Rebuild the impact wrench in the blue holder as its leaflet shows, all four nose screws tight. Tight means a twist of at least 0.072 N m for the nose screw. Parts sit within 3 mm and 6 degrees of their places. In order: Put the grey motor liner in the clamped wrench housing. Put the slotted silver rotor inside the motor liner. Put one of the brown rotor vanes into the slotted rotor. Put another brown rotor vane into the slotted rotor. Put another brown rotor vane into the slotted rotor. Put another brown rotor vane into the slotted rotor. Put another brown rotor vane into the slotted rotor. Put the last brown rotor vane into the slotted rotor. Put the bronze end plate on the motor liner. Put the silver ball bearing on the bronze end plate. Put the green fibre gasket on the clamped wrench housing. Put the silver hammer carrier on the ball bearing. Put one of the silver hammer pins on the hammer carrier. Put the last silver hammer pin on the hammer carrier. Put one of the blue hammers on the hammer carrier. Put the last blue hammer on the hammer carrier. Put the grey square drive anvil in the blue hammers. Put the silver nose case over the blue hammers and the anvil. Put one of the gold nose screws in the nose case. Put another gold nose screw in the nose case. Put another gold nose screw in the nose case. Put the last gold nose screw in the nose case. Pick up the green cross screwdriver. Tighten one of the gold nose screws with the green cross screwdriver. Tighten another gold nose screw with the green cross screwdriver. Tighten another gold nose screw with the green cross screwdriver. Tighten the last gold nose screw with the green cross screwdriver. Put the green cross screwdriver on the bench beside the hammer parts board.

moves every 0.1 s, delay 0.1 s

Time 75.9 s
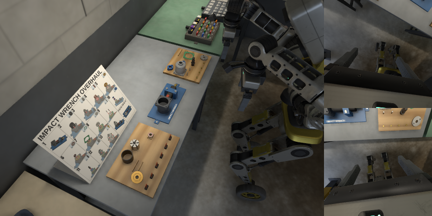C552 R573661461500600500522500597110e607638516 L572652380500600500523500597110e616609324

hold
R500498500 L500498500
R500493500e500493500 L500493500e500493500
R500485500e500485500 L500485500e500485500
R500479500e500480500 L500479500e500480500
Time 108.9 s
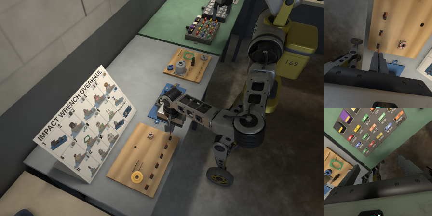C552 R593685579500600500581500559110e665634572 L509702380500600500409500542002e563633333

L498463516
L496478531
L494493543
L493500548
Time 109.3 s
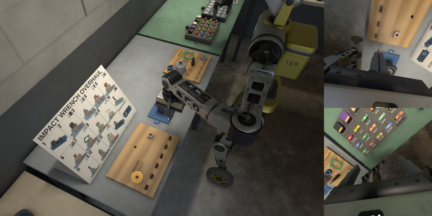C552 R593685579500600500581500559110e665634572 L508692392500600500409500542002e554633337

Re500501500 L493501548e462497525
L494500548
L493499548500499501500
L494501546
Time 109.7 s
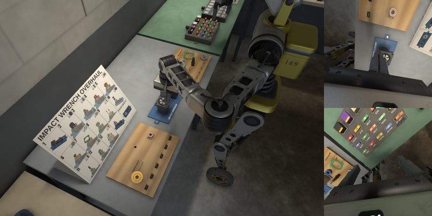C552 R593685579500600500581500559110e665634572 L505692414500600500409500541002e537632350

L494503541
L496510529
L498516517
L499518507
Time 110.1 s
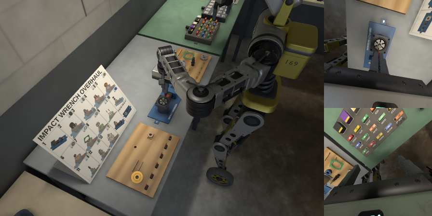C552 R593685579500600500581500559110e665634572 L503696427500600500409500541002e528634360

L500517501
L500510500
L500503500
hold
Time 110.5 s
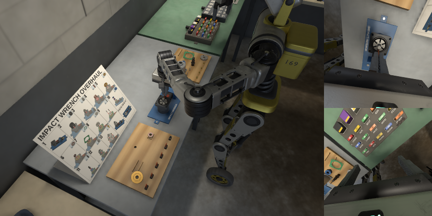C552 R593685579500600500581500559110e665634572 L503701428500600500409500541002e528635361

hold
L500501500
L500502500
L500504500
L500507500
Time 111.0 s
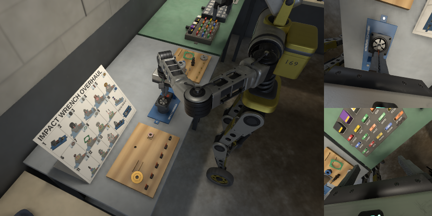C552 R593685579500600500581500559110e665634572 L503702428500600500409500541002e528636361

L500511500
L500513500
L500514500
L500514500
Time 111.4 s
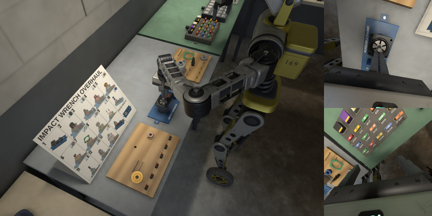C552 R593685579500600500581500559110e665634572 L503707428500600500409500541002e528637362

L500509499e499501502
Le500498500
L500500500
hold
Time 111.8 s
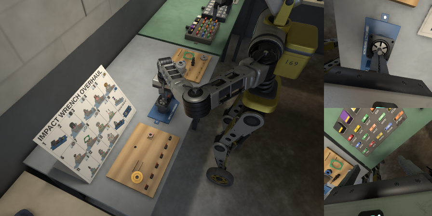C552 R593685579500600500581500559110e665634572 L503710428500600500409500541002e528638362

L500500500500500500514
L500500500500500500507
hold
hold
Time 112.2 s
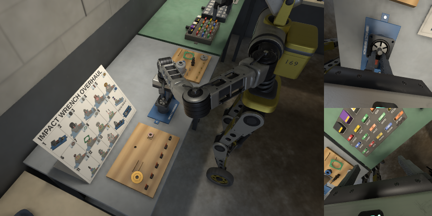C552 R593685579500600500581500559110e665634572 L503710428500600500409500541008e528638362

L500498500
L500490500
L500481498
L500477484
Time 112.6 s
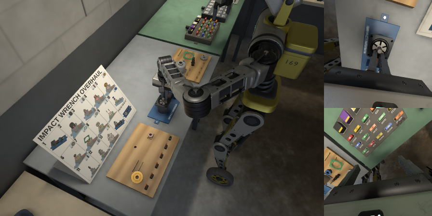C552 R593685579500600500581500559110e665634572 L503705427500600500409500541008e528636361

L500478468
L501487456
L501496450500500500512
L501500448
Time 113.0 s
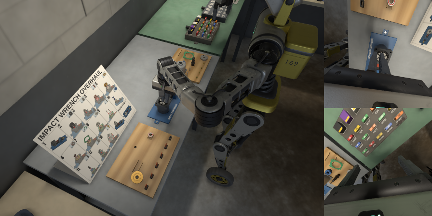C552 R593685579500600500581500559110e665634572 L503699409499600500409499541018e540634347

L501501448
L500500448
L500500448
L501501448
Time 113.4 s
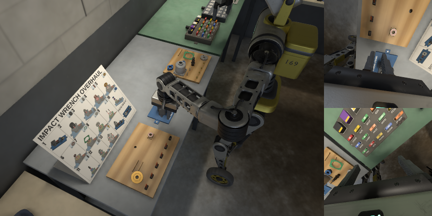C552 R593685579500600500581500559110e665634572 L503699386499600500409499541020e555633336

L501504450
L501515459e520501492
L501527471e509502496
L500528485e500502500
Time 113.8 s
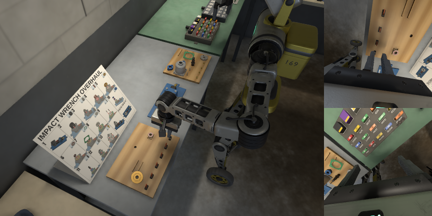C552 R593685579500600500581500559110e665634572 L504706368500600500409500541020e564633332

L500522496e495501502
L500512500e495501501
Le498500500
hold
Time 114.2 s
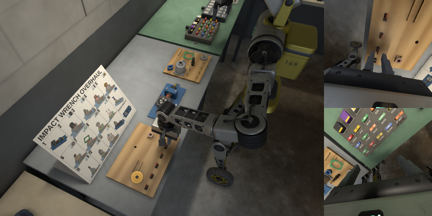C552 R593685579500600500581500559110e665634572 L504712367500600500409500541020e563634333

hold
L500507500500500500491
L500514500
L500516500
L500513500
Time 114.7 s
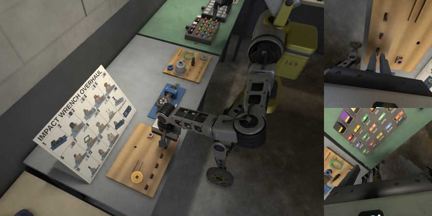C552 R593685579500600500581500559110e665634572 L504716367500600500409500541011e562634333

L500508500
hold
hold
L500499500500500500489
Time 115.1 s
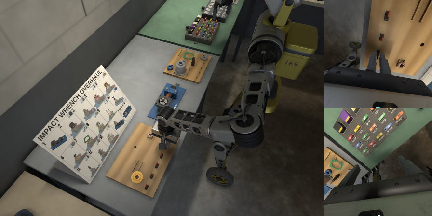C552 R593685579500600500581500559110e665634572 L504719367500600500409500541011e561634333

hold
hold
hold
L500499500
L500493500
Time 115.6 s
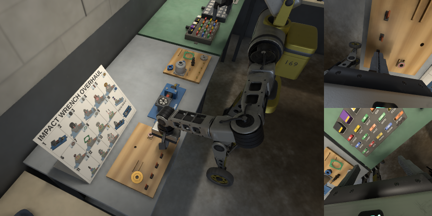C552 R593685579500600500581500559110e665634572 L504718367500600500409500541002e561634333

L500486500
L500481500
L500476500
L500465500
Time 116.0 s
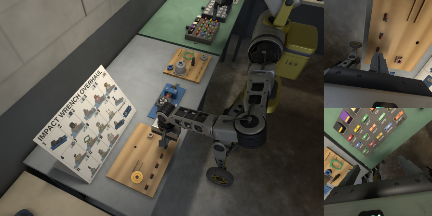C552 R593685579500600500581500559110e665634572 L504710367499600500409500541002e564633332

Re500499500 L500458504e507502498
L499466520
L497479536
L496491547
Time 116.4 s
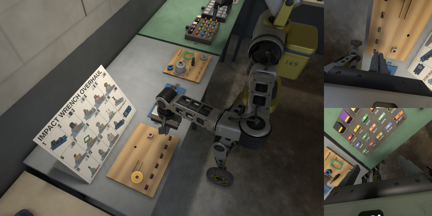C552 R593685579500600500581500559110e665634572 L503695375499600500409500541002e562634333

L495497552
L495500553
L495500552e464498523
L495500552e464497526
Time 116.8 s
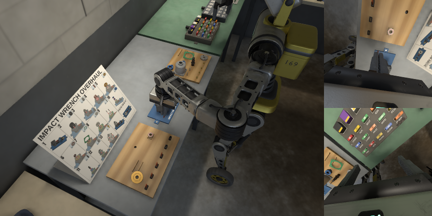C552 R593685579500600500581500559110e665634572 L501695395500600499409500541002e550634339

L495501551e465498529
L497504545e471500528
L497507535e478501524
L498513519
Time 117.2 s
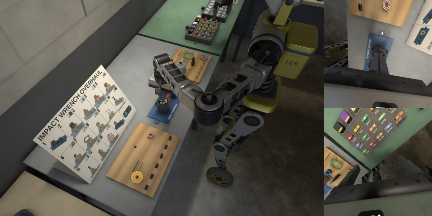C552 R593685579500600500581500559110e665634572 L499696418500600499409500541002e533633355

L500516506
L500511501
hold
hold
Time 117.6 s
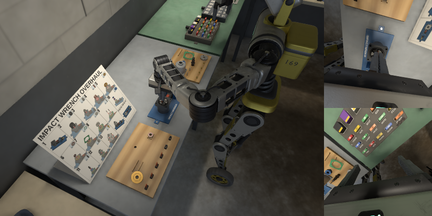C552 R593685579500600500581500559110e665634572 L499701420500600500409500541002e532635356

hold
L500501499
L500502499500499500500
L500504499
L500506500
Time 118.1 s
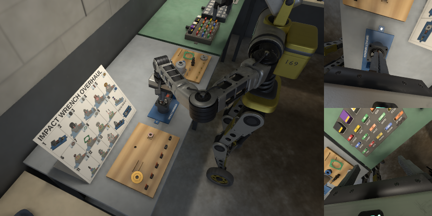C552 R593685579500600500581500559110e665634572 L499702419500600500408500540002e532635356

L500510500
L500513500
L500515500
L500514500
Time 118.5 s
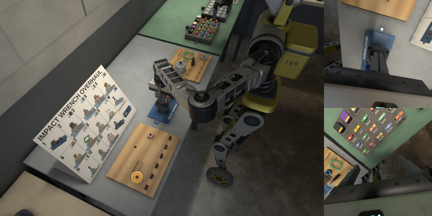C552 R593685579500600500581500559110e665634572 L499707419500600500408500540002e531637357

L500509500
hold
hold
L500500501500500500514
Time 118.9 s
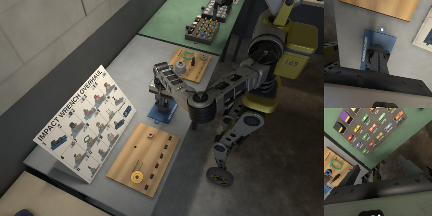C552 R593685579500600500581500559110e665634572 L499710419500600500408500540002e531637357

L500500500500500500507
L500500500
hold
L500499500
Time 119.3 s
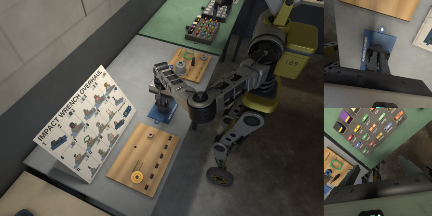C552 R593685579500600500581500559110e665634572 L499710419500600500408500540008e531637357

L500492498
L500485493
L500487478
L500493463
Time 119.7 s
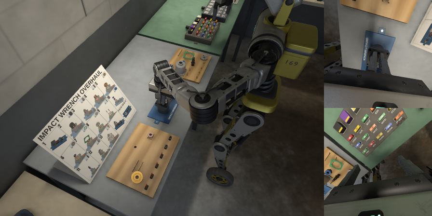C552 R593685579500600500581500559110e665634572 L499705415500600500408500540008e534636353

L500497455
L500499452500500499512
L501500451
L501500451
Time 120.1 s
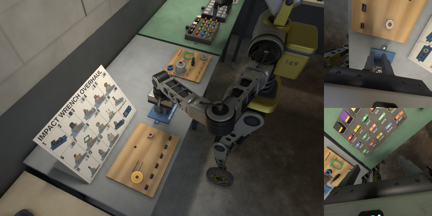C552 R593685579500600500581500559110e665634572 L499704394500600500408500540020e547635341

L500500451
L499500452
L500500452
L500501452
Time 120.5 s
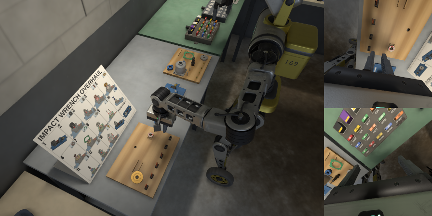C552 R593685579500600500581500559110e665634572 L499704372500600500408500540020e559634334

L500507456
L500513463
L500516479
L500516493
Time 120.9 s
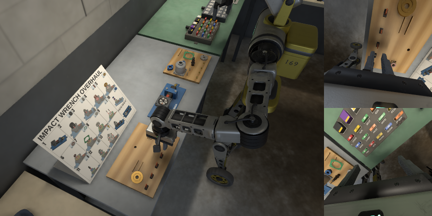C552 R593685579500600500581500559110e665634572 L499709357501600500408500540020e564633332

L500511500500501501500
hold
hold
hold
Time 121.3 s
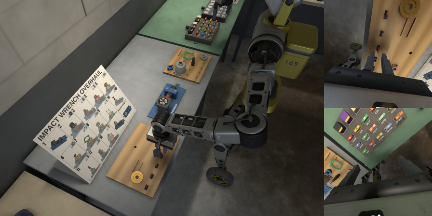C552 R593685579500600500581500559110e665634572 L499712357500600500409500541020e563633332

L500507500500500500491
L500514500
L500515500
L500513500
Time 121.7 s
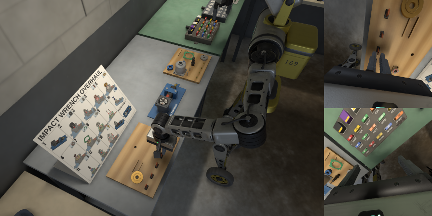C552 R593685579500600500581500559110e665634572 L499716356500600500409500541011e562633333

L500508500
hold
hold
L500500500499500500489
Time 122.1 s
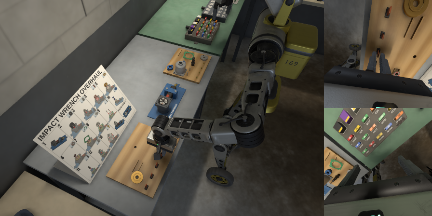C552 R593685579500600500581500559110e665634572 L499718357500600500409500541011e561634333

hold
hold
hold
L500498500
L500493500
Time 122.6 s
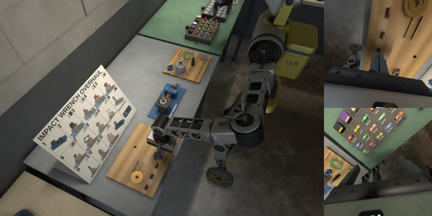C552 R593685579500600500581500559110e665634572 L499718356500600499409500541002e561634333

L500487500
L500481500e506501497
L500477500e507501497
L500467500e508500496
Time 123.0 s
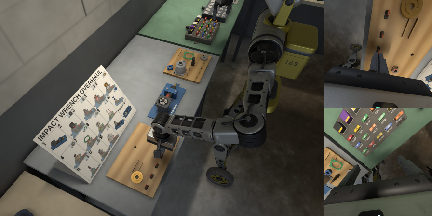C552 R593685579500600500581500559110e665634572 L499712357500600499409500541002e564633332

L500460503501501499500e507499497
L501465514500507499500e502500499
L503476527500512500500
L503488536500515500500
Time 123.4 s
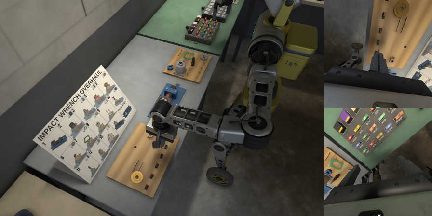C552 R593685579500600500581500559110e665634572 L500698359500600500411500545002e565633332

L503497539500517500500
L503500541500518500500
L504500541500518499500
L504500541500518499500
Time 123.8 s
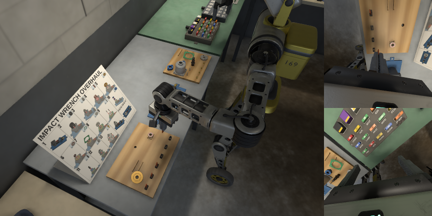C552 R593685579500600500581500559110e665634572 L501695378500600500427500569002e557634335

L504500541501518500500e478499512
L504500540501518500500e477498513
L504501540500518500500e475499516
L503501541500517500500e474500518
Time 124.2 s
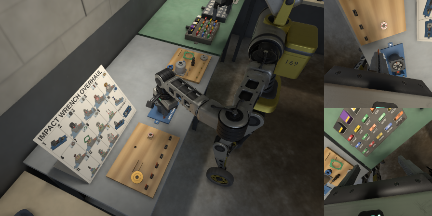C552 R593685579500600500581500559110e665633572 L503695396500600500449500586002e547634342

L503500541500517500500e474500520
L503499540501518500500e474499522
L504500539501517500500
L503504534500515500500
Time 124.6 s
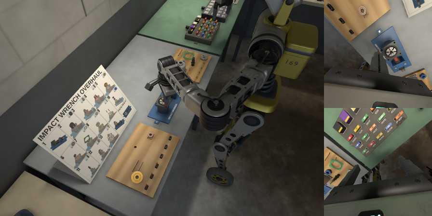C552 R593685579500600500581500559110e665634572 L505695414500600500474500597002e535633352

L502508527500512500500
L501513515501507500500
L501516505
L501511500
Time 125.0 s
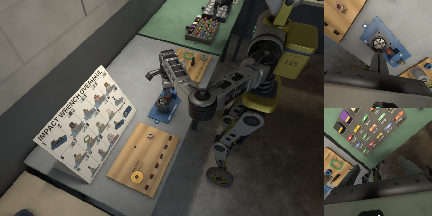C552 R593685579500600500581500559110e665634572 L506699424500600500489500599002e531635357

hold
L500500500
hold
hold
L500501500500501500500
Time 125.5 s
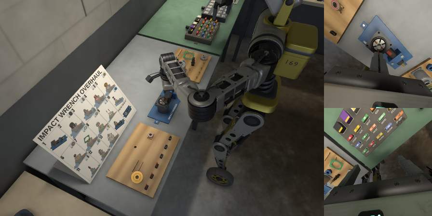C552 R593685579500600500581500559110e665634572 L506701424500600500489500599002e531636357

L500502500
L500504500
L500507500
L500510500
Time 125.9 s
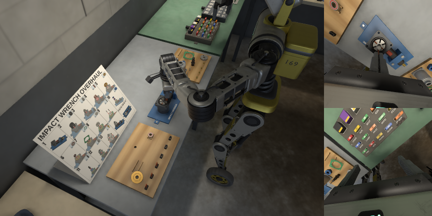C552 R593685579500600500581500559110e665634572 L506703424500600500490500599002e531636357

L499513499
L500515499
L500514500
L500509500500500501500
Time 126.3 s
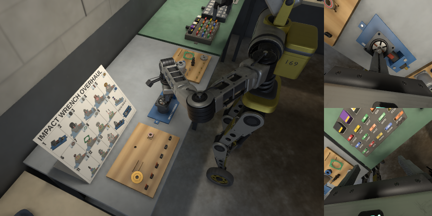C552 R593685579500600500581500559110e665634572 L506709424500600500490500599002e530638358

hold
hold
L500500500500500500514
L500500500500500499507
